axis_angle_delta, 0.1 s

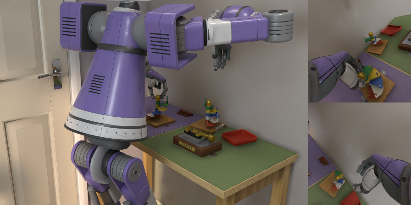R 430 -171 1106, 0 0 -100, 100 0 0, 35, tips 15 22 124, 24 72 125, 7 72 125, -10 40 66. L 403 116 929, -1 0 -100, -80 60 1, 25, tips 16 -26 124, 24 -67 126, 6 -66 126, -10 -43 56. Base. Camera -917 -731 1420, 79 52 -32, 55 -83 1

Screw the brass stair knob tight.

right position: 0.0 0.0 0.0; gripper: 3.5; thumb: 0.0 0.0 0.0; index: 0.0 0.0 0.0; middle: 0.0 0.1 0.0; ring: 0.0 0.0 0.0
left position: 0.0 -0.1 0.0; rotation: 0.00 0.00 1.00 18.9; gripper: 2.7; thumb: 0.0 0.0 0.0; index: 0.0 -0.1 0.0; middle: 0.0 -0.1 0.0; ring: 0.0 0.1 0.5
base: 0.0 0.0 0.0
